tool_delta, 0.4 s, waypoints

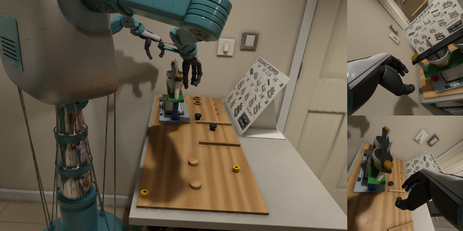R 86 315 1022, 0 100 0, 57 0 82, 39, tips 15 20 125, 21 74 125, 4 73 125. L -71 291 1377, 17 98 7, -92 19 -34, 38, tips 15 -21 124, 21 -73 125, 4 -74 125. Base. Camera 532, 3 41 91, 100 -7 0

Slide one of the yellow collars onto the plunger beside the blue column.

R420461538501499522500t500500500i500500500m500500500 L453578506518500498501t500501500i500499500m500500500 B500500500
